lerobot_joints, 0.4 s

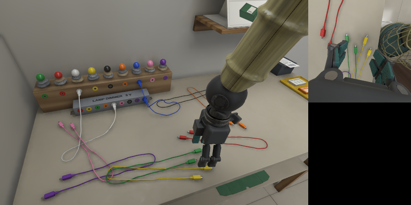R joints 156 18 -20 140 -32 -14 143, 444 -397 889, -1 0 -100, -69 72 0, 73. Torso joints 597. Base. Camera 371 -55 1351, 48 -58 -66, -75 -66 4
{"j1.pos": 156.0, "j2.pos": 17.6, "j3.pos": -19.6, "j4.pos": 139.6, "j5.pos": -32.5, "j6.pos": -14.2, "j7.pos": 142.8, "grip.pos": 65, "t1.pos": 596.8, "forward.pos": 0.0, "left.pos": 0.0, "turn_left.pos": 0.0}

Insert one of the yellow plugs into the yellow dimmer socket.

{"j1.pos": 150.6, "j2.pos": 16.4, "j3.pos": -19.9, "j4.pos": 140.7, "j5.pos": -32.5, "j6.pos": -7.7, "j7.pos": 142.5, "grip.pos": 27, "t1.pos": 596.7, "forward.pos": 0.1, "left.pos": 0.0, "turn_left.pos": 0.0}
